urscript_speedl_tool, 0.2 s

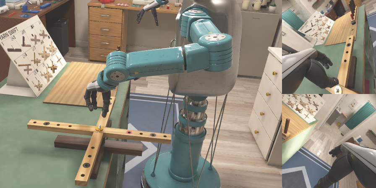R 75 420 1786, 0 100 0, -98 0 19, 96, tips 15 -12 123, 21 106 124, 4 106 125. L -105 508 851, 1 100 0, 72 -1 -69, 41, tips 16 -19 125, 24 -75 126, 7 -75 125. Base. Camera 1436, 4 46 89, 100 -8 0

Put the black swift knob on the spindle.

speedl(in_tool([0.000, 0.000, 0.000, 0.00, 0.00, 0.00]), a=5) # right
rq_move(0) # right
set_thumb([0.000, 0.000, 0.000]) # right
set_index([0.000, 0.000, 0.000]) # right
set_middle([0.000, 0.000, 0.000]) # right
speedl(in_tool([0.135, -0.188, -0.023, -0.01, 0.01, -0.37]), a=5) # left
rq_move(104) # left
set_thumb([0.000, 0.009, 0.000]) # left
set_index([0.000, -0.013, 0.000]) # left
set_middle([0.000, -0.010, 0.000]) # left
set_base([0.000, 0.000, 0.00])
